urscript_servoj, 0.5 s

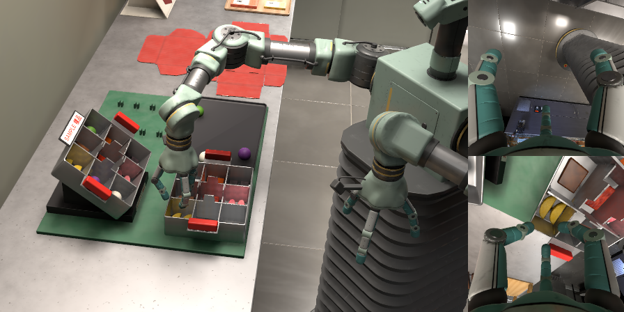R joints 98 39 -106 80 -107 90 52, 590 -256 121, 5 6 -100, -77 64 0, 44, tips 0 -30 146, 26 15 147, -26 15 147. L joints 116 48 -90 112 -111 126 -69, 418 234 311, 0 0 -100, 0 -100 0, 142, tips 0 82 147, 71 -41 147, -71 -41 147. Torso joints 401. Base. Camera 1261 944 1259, -46 -66 -59, -84 54 4
servoj([1.7176, 0.6720, -1.8567, 1.3878, -1.8714, 1.5750, 0.9162]) # right
rq_move(176) # right
set_thumb([0.000, -0.030, 0.146]) # right
set_index([0.026, 0.015, 0.147]) # right
set_middle([-0.026, 0.015, 0.147]) # right
servoj([2.0281, 0.8445, -1.5707, 1.9553, -1.9403, 2.2078, -1.1991]) # left
rq_move(0) # left
set_thumb([0.000, 0.082, 0.147]) # left
set_index([0.071, -0.041, 0.147]) # left
set_middle([-0.071, -0.041, 0.147]) # left
set_torso([0.401])
set_base([0.000, 0.000, 0.0000])

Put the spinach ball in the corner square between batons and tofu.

servoj([1.7372, 0.5892, -1.8974, 1.3053, -1.8716, 1.6510, 0.8768]) # right
rq_move(175) # right
set_index([0.026, 0.015, 0.146]) # right
servoj([2.0283, 0.8456, -1.5700, 1.9568, -1.9397, 2.2080, -1.1984]) # left
set_base([0.000, 0.000, 0.0001])
